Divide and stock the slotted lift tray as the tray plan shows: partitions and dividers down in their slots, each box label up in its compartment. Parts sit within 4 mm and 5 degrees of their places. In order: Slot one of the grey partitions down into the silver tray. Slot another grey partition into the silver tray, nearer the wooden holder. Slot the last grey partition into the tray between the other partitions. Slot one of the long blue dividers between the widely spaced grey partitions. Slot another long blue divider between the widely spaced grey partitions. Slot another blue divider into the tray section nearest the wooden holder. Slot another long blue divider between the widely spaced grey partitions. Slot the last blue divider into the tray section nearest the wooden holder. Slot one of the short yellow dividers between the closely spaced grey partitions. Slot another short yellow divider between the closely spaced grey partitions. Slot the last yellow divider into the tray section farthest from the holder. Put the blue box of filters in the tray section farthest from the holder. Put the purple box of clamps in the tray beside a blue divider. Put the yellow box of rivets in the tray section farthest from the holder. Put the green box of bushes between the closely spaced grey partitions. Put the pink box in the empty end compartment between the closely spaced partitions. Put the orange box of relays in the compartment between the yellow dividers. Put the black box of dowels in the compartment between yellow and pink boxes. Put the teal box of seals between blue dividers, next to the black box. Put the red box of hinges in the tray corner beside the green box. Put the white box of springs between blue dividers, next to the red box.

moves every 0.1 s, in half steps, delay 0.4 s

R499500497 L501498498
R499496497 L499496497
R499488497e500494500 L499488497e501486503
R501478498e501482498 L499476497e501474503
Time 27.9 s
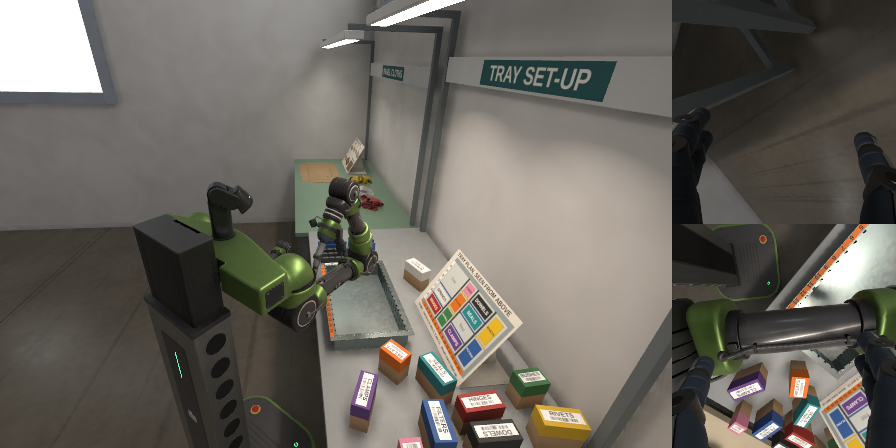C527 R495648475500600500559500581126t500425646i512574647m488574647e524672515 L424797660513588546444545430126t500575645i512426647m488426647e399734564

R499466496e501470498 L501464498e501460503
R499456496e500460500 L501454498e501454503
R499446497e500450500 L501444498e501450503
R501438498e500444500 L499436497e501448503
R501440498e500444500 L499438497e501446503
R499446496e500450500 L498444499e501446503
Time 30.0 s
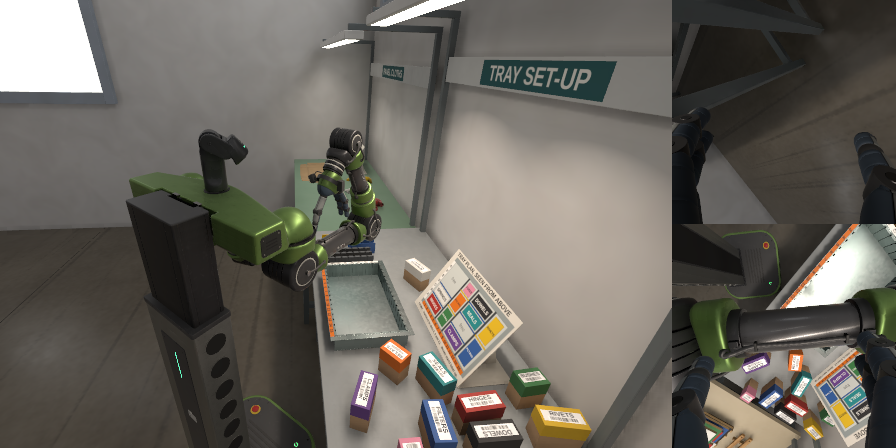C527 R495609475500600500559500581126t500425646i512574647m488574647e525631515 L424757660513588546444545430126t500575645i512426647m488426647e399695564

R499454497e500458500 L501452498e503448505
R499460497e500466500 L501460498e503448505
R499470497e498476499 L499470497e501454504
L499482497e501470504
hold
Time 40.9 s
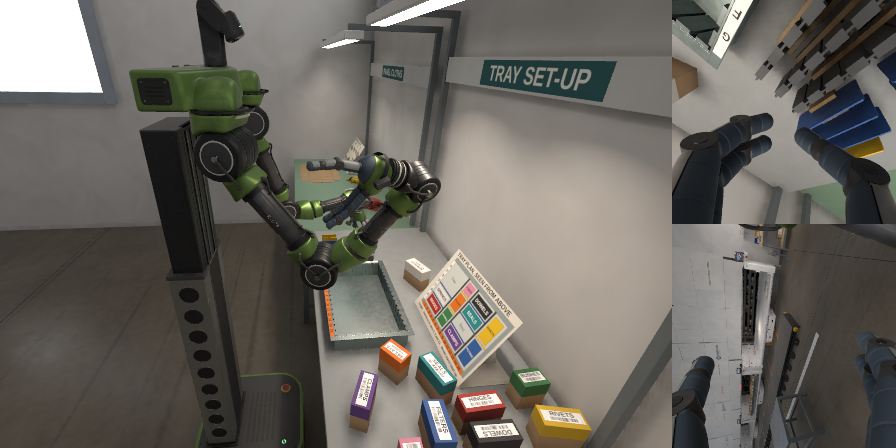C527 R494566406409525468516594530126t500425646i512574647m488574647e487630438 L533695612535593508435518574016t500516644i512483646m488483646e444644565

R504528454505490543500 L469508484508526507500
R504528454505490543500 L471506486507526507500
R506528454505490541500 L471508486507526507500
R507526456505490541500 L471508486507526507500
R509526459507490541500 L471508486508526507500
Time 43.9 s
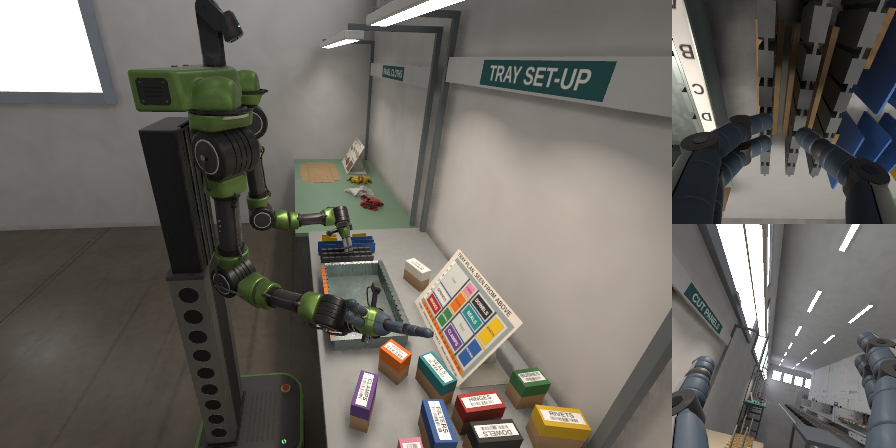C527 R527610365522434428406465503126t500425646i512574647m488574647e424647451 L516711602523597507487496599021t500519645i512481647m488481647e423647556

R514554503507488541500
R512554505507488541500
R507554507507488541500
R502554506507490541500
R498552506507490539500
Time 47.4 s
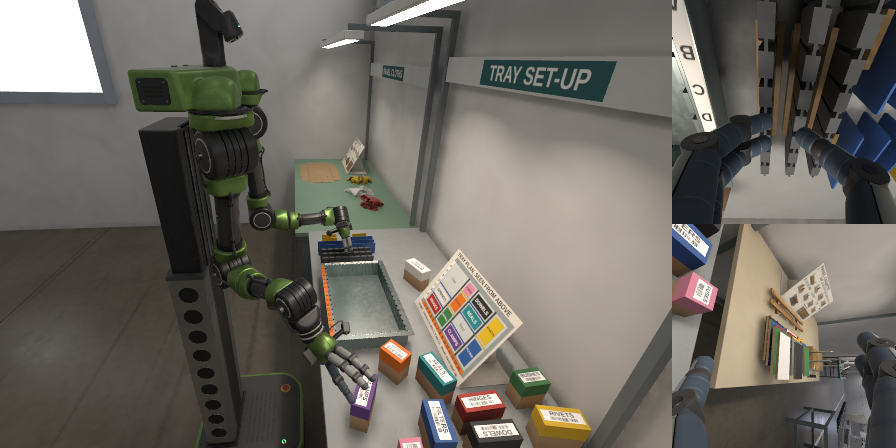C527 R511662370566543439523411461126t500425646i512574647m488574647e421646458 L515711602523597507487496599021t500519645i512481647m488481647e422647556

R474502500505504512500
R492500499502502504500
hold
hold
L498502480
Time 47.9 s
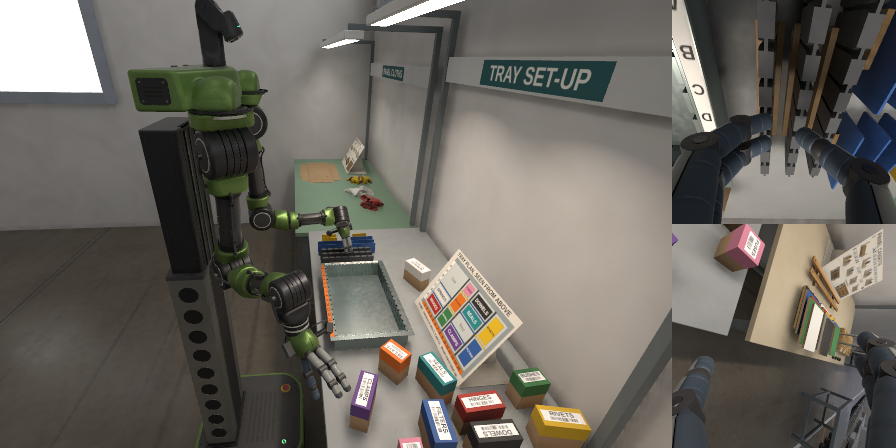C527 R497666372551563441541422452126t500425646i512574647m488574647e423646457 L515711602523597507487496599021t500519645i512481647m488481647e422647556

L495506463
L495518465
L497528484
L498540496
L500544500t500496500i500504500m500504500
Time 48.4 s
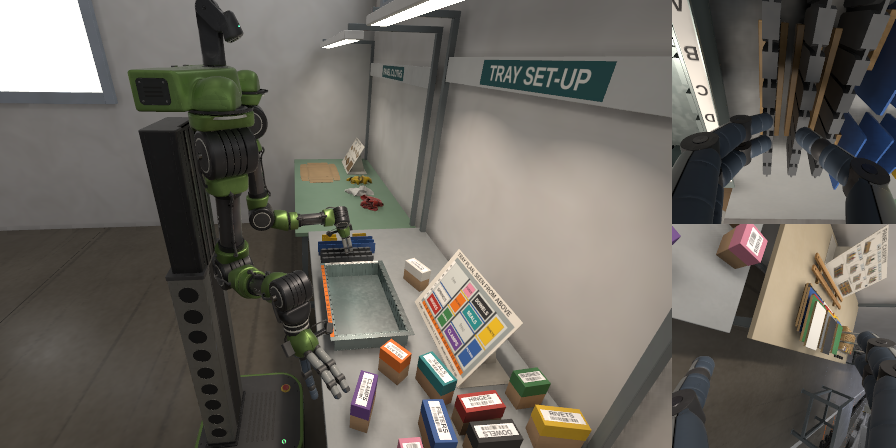C527 R497666372550563441541423452126t500425646i512574647m488574647e423646457 L515712599523597507487496599021t500519645i512481647m488481647e421647556

L498536500t500495500i500505500m500505500
L498522500t500495500i500505500m500505500
L498510500t500495500i500505500m500505500
Lt500495500i500505500m500505500
Lt500499500i500501500m500501500
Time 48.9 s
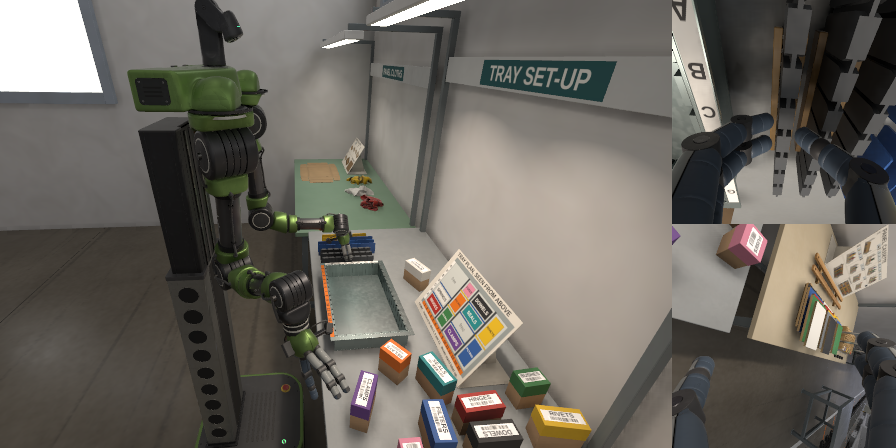C527 R497666372550563441541423452126t500425646i512574647m488574647e423646457 L515720597523597507487496599016t500516646i512484647m488484647e423647556

Lt500490495i500508496m500508496
Lt500480489i500515493m500515493
Lt500473485i500521490m500521490
Lt500475486
L496492502
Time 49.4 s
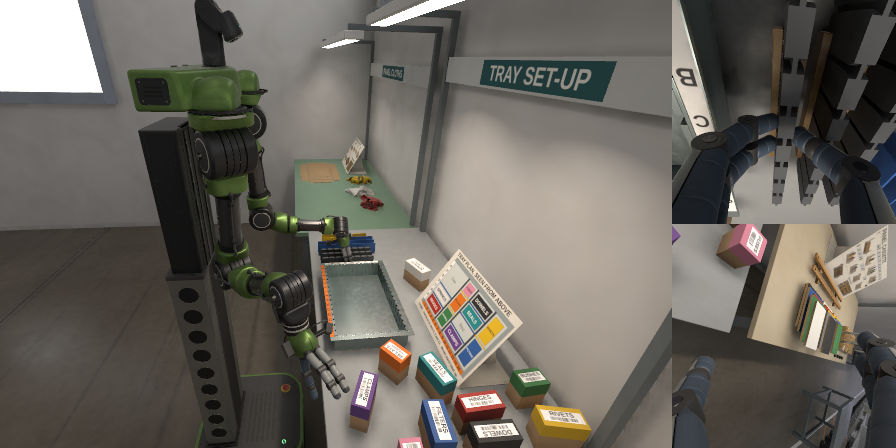C527 R497666372550563441541423452126t500425646i512574647m488574647e423646457 L515721597524597507487496599009t500514646i512487647m488488647e423647556

L496458502
L498422500i500521490
L500396494
L501394484
L506412454498500500500
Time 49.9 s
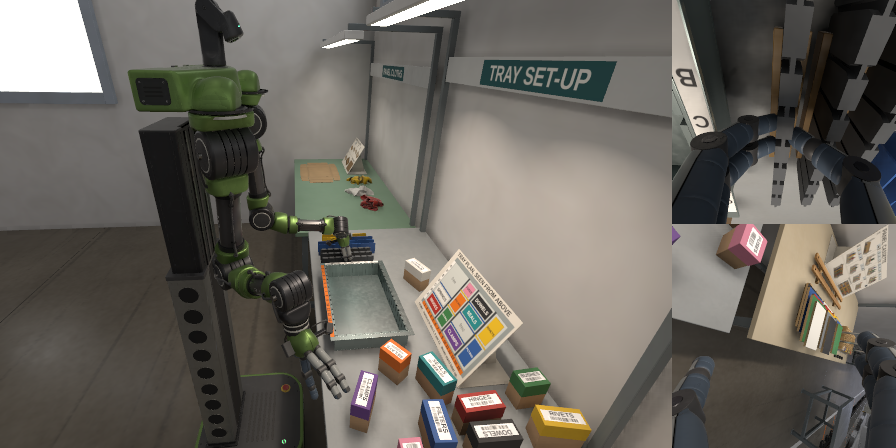C527 R497666372550563441541423452126t500425646i512574647m488574647e423646457 L515719597523597507487496599007t500512644i512488646m488488646e422647556

L510438421498500502500
L514466395496500502500
L517484383
L518496379496500502500
L518500379
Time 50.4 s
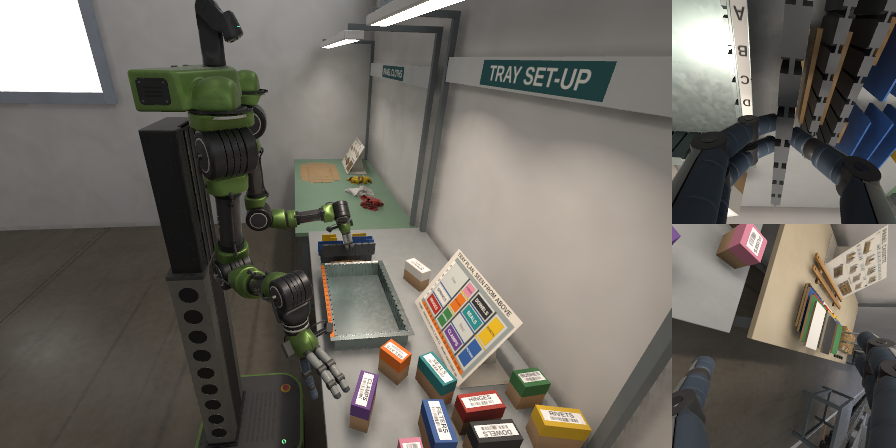C527 R497666372550563441541423452126t500425646i512574647m488574647e423646457 L516699590523597506487497599007t500511644i512488646m488488646e420647556

L518498379496502502500
L518498379496502502500
L518498379494502504500
L520498379
L520498379
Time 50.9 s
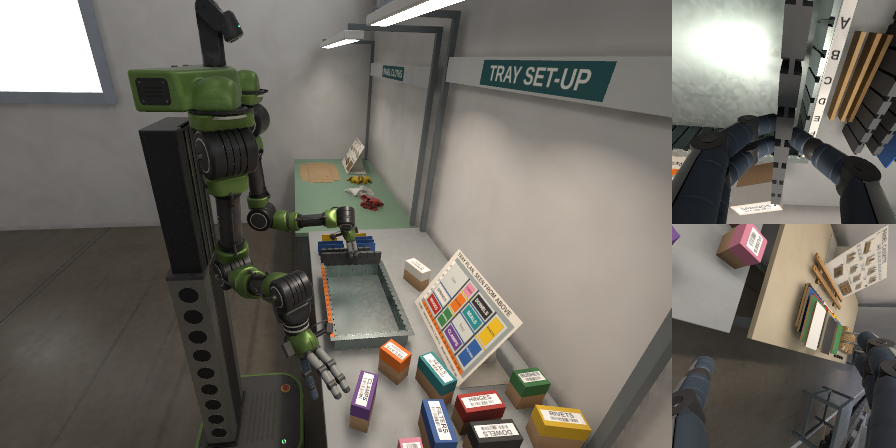C527 R497666372550563441541423452126t500425646i512574647m488574647e423646457 L521697562522597505487498599007t500511644i512488646m488488646e425647555

L520498379496500502500
L518496379t500477488m500522490
L518496379494500502500
L516496379494502502500
L517496381
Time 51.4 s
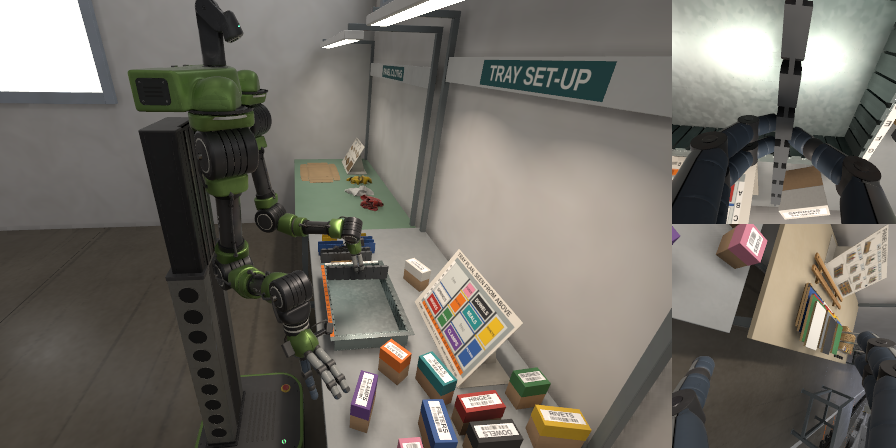C527 R497666372550563441541423452126t500425646i512574647m488574647e423646457 L525697535521598502488500599007t500511644i512488646m488488646e436646549

L517496381496502502500
L517498385496500502500
L514506399496500502500
L510512421
L504510454
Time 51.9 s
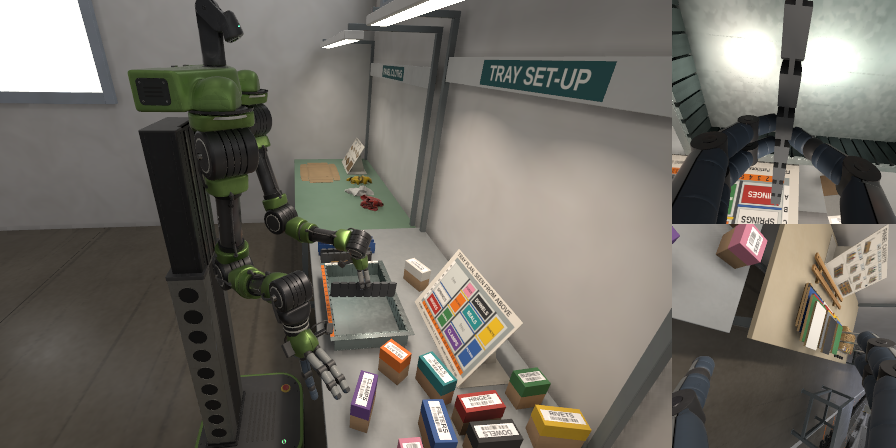C527 R497666372550563441541423452126t500425646i512574647m488574647e423646457 L530697506520598500489503599007t500511644i512488646m488488647e448641537

L499504482
hold
hold
L498498504498500500500
L498498502
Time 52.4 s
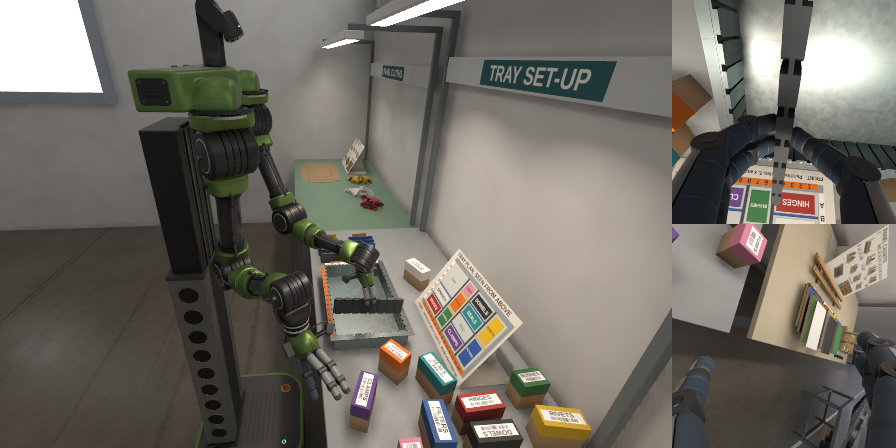C527 R497666371550563441541423452126t500425646i512574647m488574647e423646457 L532699490519598498488504599007t500511644i512488646m488488647e456635527

hold
hold
L498506500m500522488
L498514500498498498500
L498518502
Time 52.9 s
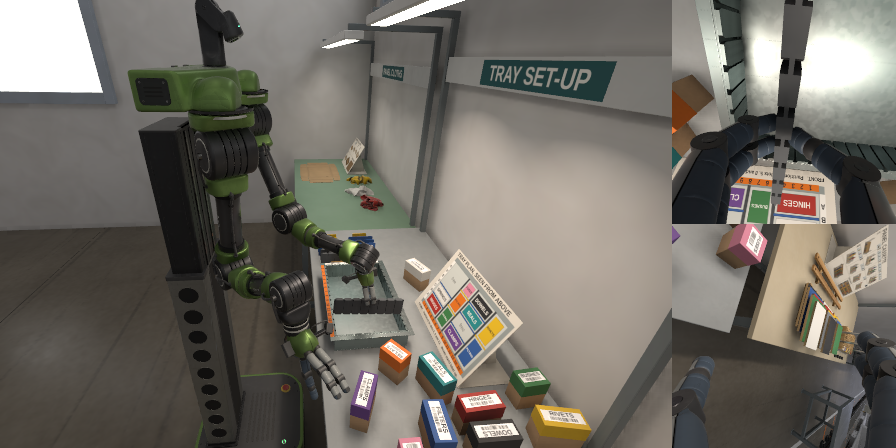C527 R497666371550563441541423452126t500425646i512574647m488574647e423646457 L532699490519598498488505599007t500511644i512488646m488488647e456635527

L498518502498498498500
L496518502500500494500
L496520502501500488500
L494530502501500490500
L496540502
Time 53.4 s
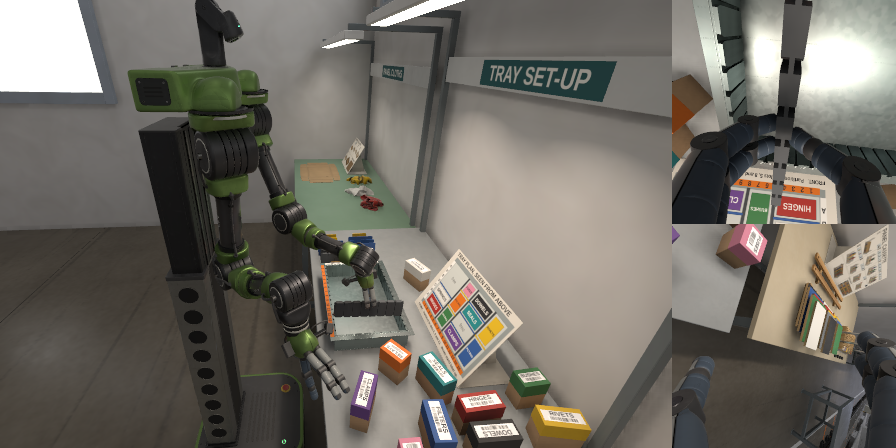C527 R497666371550563441541423452126t500425646i512574647m488574647e423646457 L532703490520598497488506599007t500512644i512488646m488488646e456635527

L500548502
L504554502
L504560504t500477487m500520492
L504570504500500502500
L504564504
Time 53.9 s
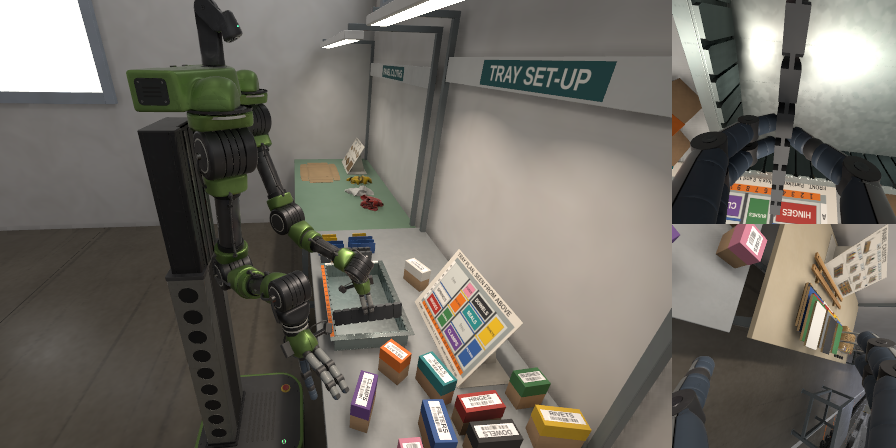C527 R496665371550563441541423452126t500425646i512574647m488574647e423646457 L531709490525597498488506599006t500511644i512488646m488488645e454636527

L502554502t500483492i500516493m500516494
Lt500494498i500506498m500506498
L500530502t500501501i500500501m500500499
Lt500502501i500498500m500498500
Lt500501500
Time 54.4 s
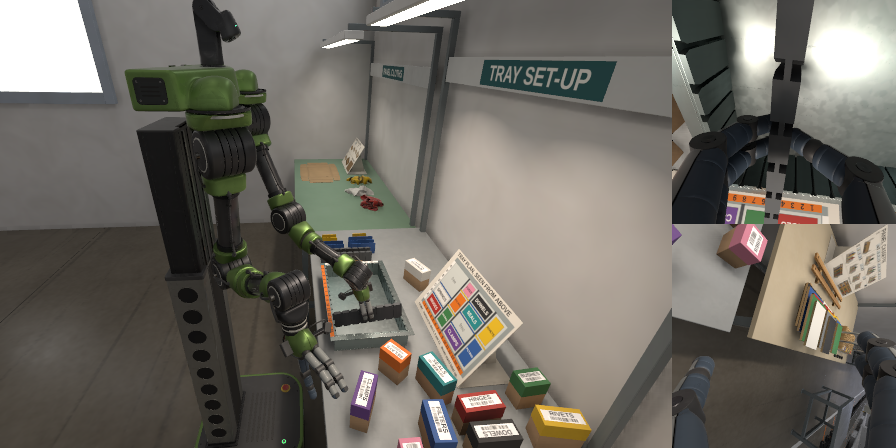C527 R496666372550563441541422452126t500425646i512574647m488574647e423646457 L532717490526596497488506599006t500510642i512487646m488487646e457634525

hold
hold
hold
hold
hold
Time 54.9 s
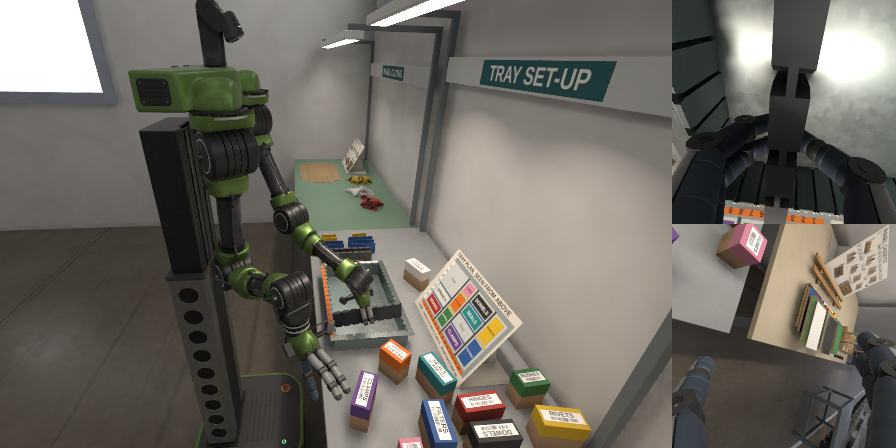C527 R497666371550563441541423452126t500425646i512574647m488574647e423646457 L532721490525597498488506599012t500514643i512485646m488485646e458634524

L498480502t500501500i500499500m500498500
L498460502
L498448502
L498448502
L498464502i500499500
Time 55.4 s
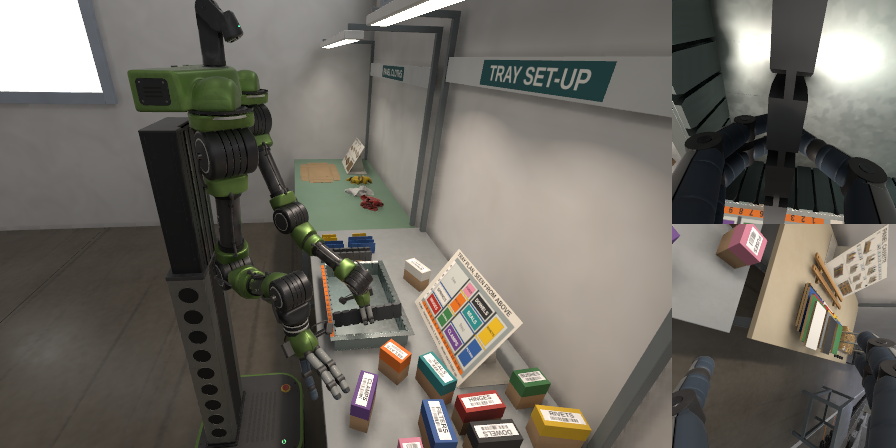C527 R497666371550563441541423452126t500425646i512574647m488574647e423646457 L532720490525597498488506599012t500514643i512485646m488485646e457634525

Lt500501500i500497500
Lt500503501m500499500
Lt500504502m500498501
Lt500504502
L496498502500500498500i500499500
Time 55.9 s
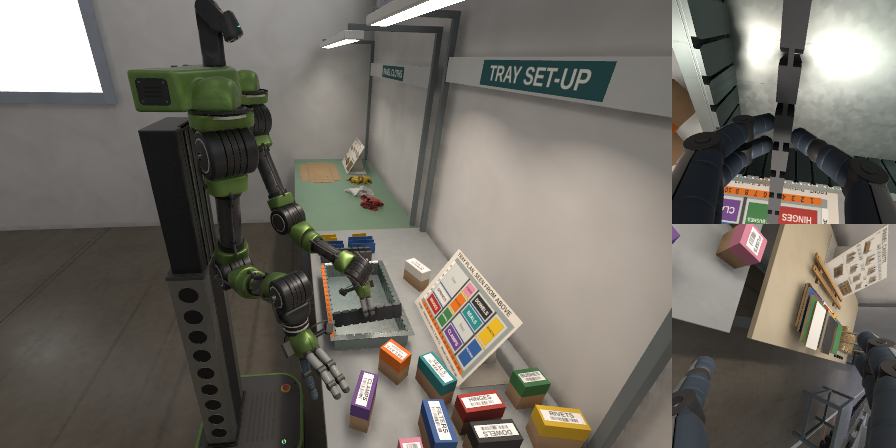C527 R497666372550563441541423452126t500425646i512574647m488574647e423646457 L532711490525597497488506599015t500515643i512483646m488483646e455636527

L494496502507498492500m500499500
L492494499513498489500t500501500
L490492495517498485500
L490492495517500485500t500501500
L492494497513500489500
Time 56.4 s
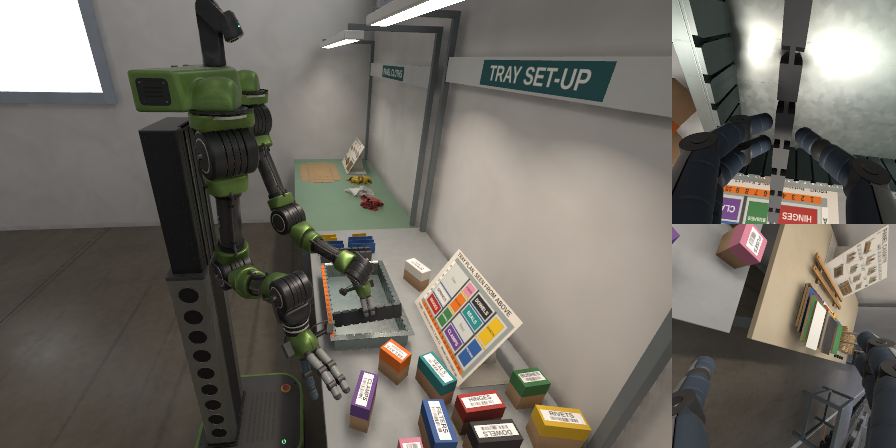C527 R497666371550563441541423452126t500425646i512574647m488574647e423646457 L532710490527596499487505599021t500519645i512481646m488481647e454636527

hold
hold
Lt500497500i500503500m500504500
Lt500496500i500504500m500505500
Lt500496500
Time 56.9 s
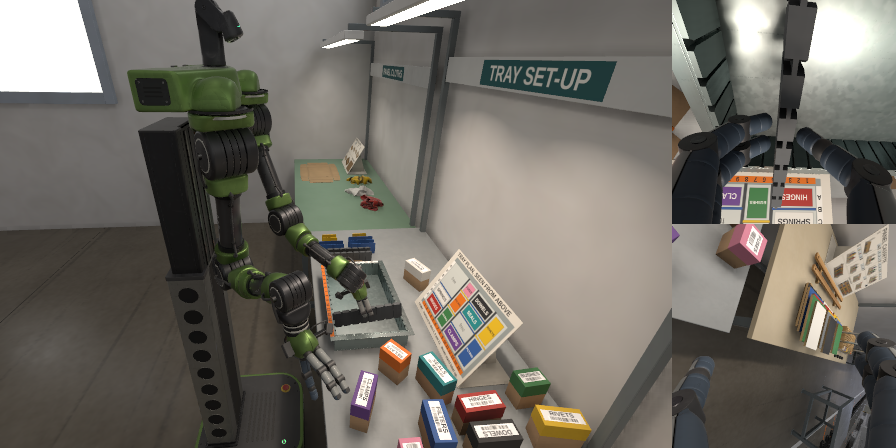C527 R497666371550563441541423452126t500425646i512574647m488574647e423646457 L531709489535593509487495599023t500520645i512481646m488481646e453636524

Lt500496500i500504500m500505500
Lt500496500i500504500m500505500
Lt500496500i500504500m500505500
Lt500501500i500504500m500500499
Lt500496498i500503499m500504498
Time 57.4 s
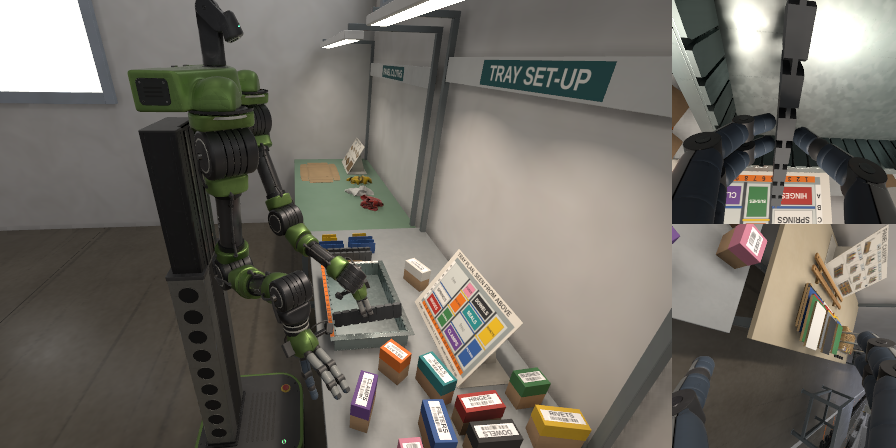C527 R497666372550563441541423452126t500425646i512574647m488574647e423646457 L531709489535593509487495599014t500516645i512485646m488486647e453636524

Lt500485493i500510496m500512495
Lt500476488i500516492m500518492
Lt500474486i500519490m500521490
Lt500476487
Li500519491
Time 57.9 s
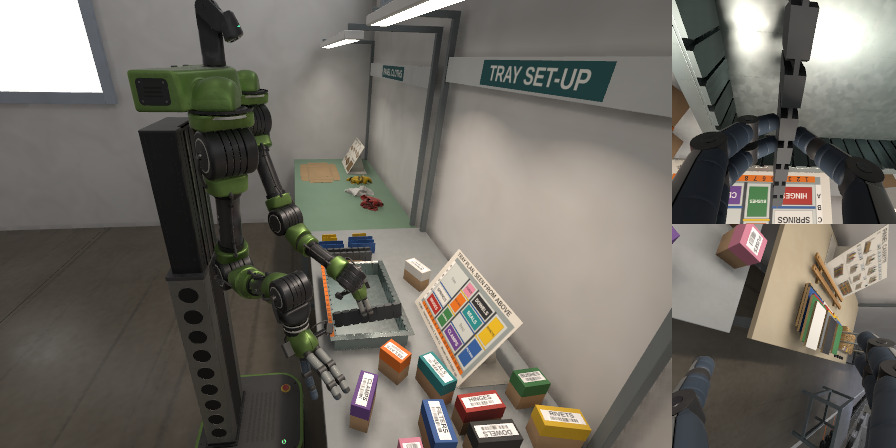C527 R497666371550563441541423452126t500425646i512574647m488574647e423646457 L531709489535593509487495599009t500514645i512488646m488488646e453636524

hold
hold
L496496504
hold
hold
hold
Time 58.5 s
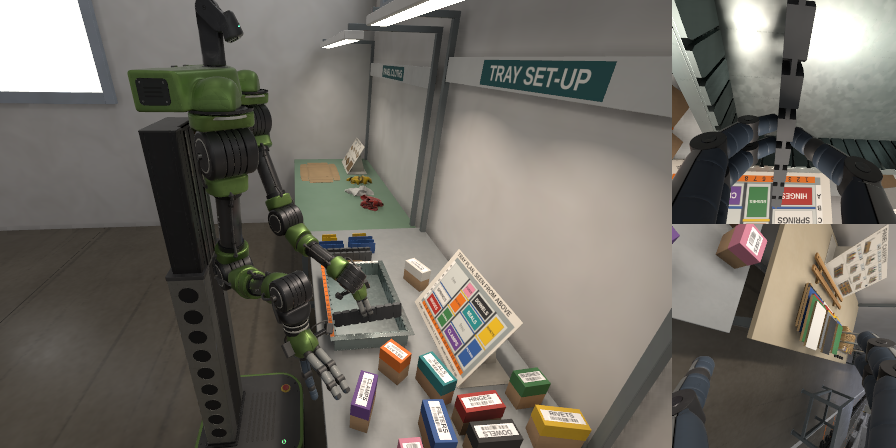C527 R497666371550563441541423452126t500425646i512574647m488574647e423646457 L531709489535593509487495599007t500512644i512488646m488488646e453636524

L498492504494500504500
L500484506489502509500
L502478504491502513500
L504478504495502514500
L502484502
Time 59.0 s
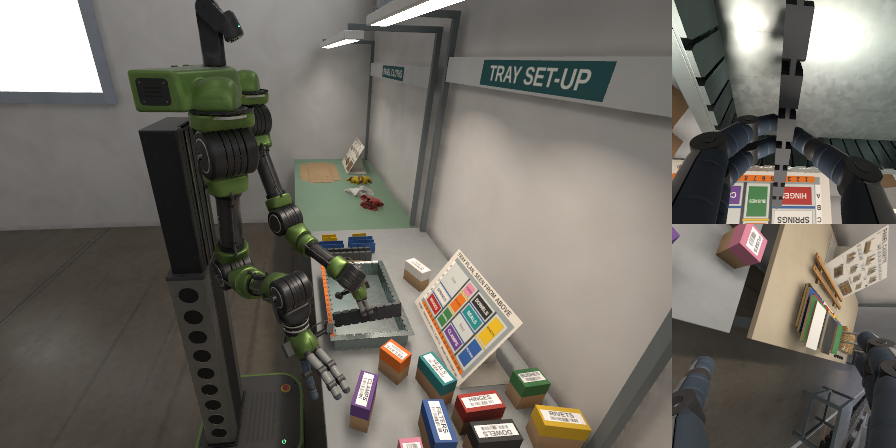C527 R497666371550563441541423452126t500425646i512574647m488574647e423646457 L531709489535593508487496599007t500512644i512488646m488488646e452636525

hold
hold
hold
hold
L498498502498500500500
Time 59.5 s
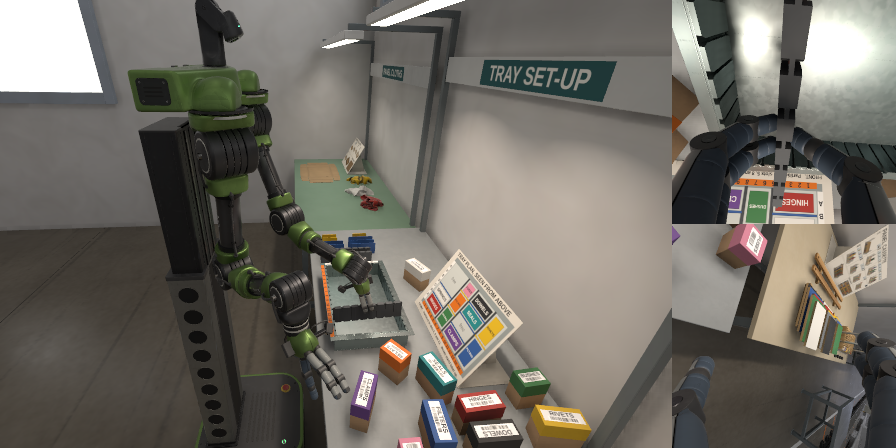C527 R497666371550563441541423452126t500425646i512574647m488574647e423646457 L531706490527596504488499599007t500512644i512488646m488488646e454636526

L500500502
L502502502498502504500
L502506500498502506500t500477488i500520490
L502516502
L500528502
L498540502500500502500
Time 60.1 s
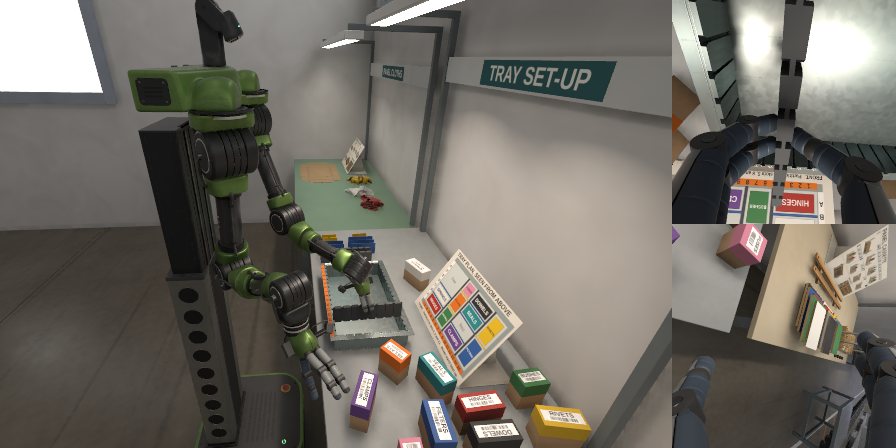C527 R497666372550563441541423452126t500425646i512574647m488574647e423646457 L531706490527596503488500599007t500512644i512488646m488488646e454636526

L496548502
L498548502
L496544502
L498530502
L498520502t500483492i500516493m500516493
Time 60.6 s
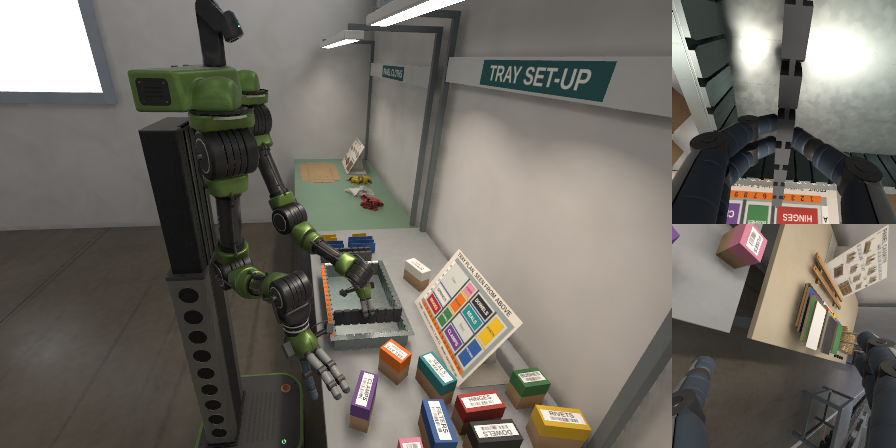C527 R497666371550563441541423452126t500425646i512574647m488574647e423646457 L532714490524597502489500599007t500512644i512488646m488488646e457634524

L498510502t500494498i500505498m500506498
Lt500501500i500499500m500499500
Lt500502500i500498500m500498500
Lt500502500i500497500m500497500
hold
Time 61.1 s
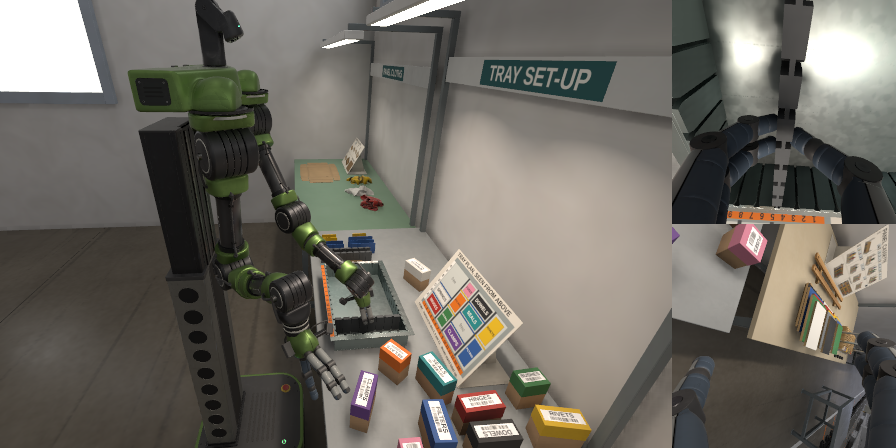C527 R497666371550563441541423452126t500425646i512574647m488574647e423646457 L532721490524597502489500599008t500513644i512488646m488488646e460631522

Lt500501500
hold
hold
hold
L498462502m500499500
